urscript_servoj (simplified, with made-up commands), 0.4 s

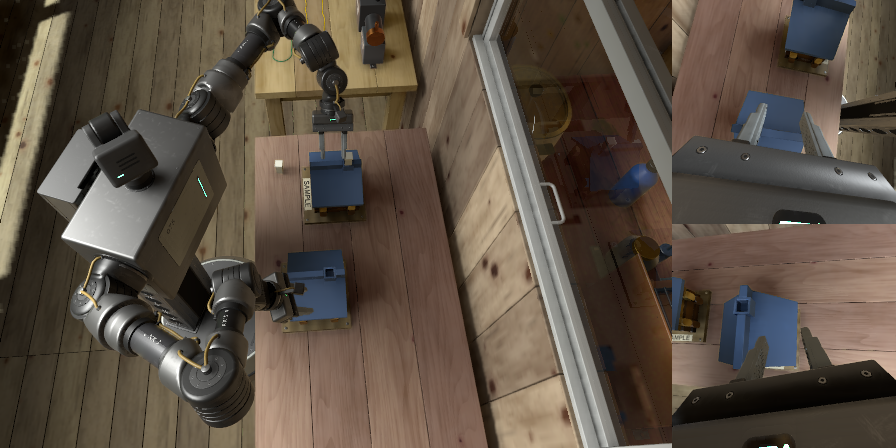R joints 116 19 -109 142 -62 -28 -5, 444 -79 239, 48 33 -81, 56 -83 0, 47. L joints 120 82 -102 132 -66 25 -101, 392 340 280, 19 -53 -83, -95 -33 0, 47. Torso joints 762. Base. Camera 617 -417 1428, -12 43 -90, 96 29 1
right: servoj([2.0299, 0.3399, -1.9101, 2.4780, -1.0760, -0.4859, -0.0809])
right: rq_move(147)
left: servoj([2.0903, 1.4331, -1.7733, 2.3048, -1.1489, 0.4356, -1.7567])
left: rq_move(145)
set_torso([0.762])
set_base([0.000, 0.000, 0.0000])

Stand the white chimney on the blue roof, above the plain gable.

right: servoj([1.8562, 0.7146, -1.8687, 2.4403, -0.9528, -0.4270, -0.7112])
left: servoj([2.1529, 1.7237, -1.6953, 2.3784, -1.4114, 0.5750, -2.0050])
set_base([0.000, 0.000, -0.0004])
